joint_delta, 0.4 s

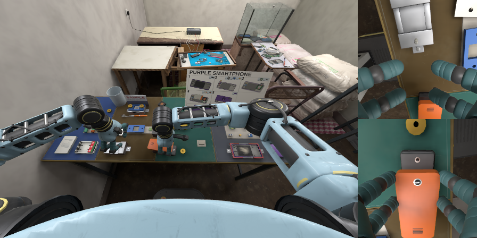R joints 72 9 -95 101 71 -86 -78, 345 55 56, 1 1 -100, -99 15 0, 47, tips 19 -31 130, 19 32 131, -19 32 131, -19 -31 131. L joints 42 75 -55 133 74 -89 -135, 348 263 101, 0 0 -100, 99 -17 0, 26, tips 19 21 109, 19 -21 109, -19 -20 109, -19 21 109. Torso joints 677. Base. Head 0 55. Camera 125 2 593, 57 0 -82, 0 -100 0

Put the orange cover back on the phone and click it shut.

R485526483515480519496485t500521495i500468489m500468489r500532489 L500500500500500500500499t500500500i500500500m500500500r500500499 B500500500
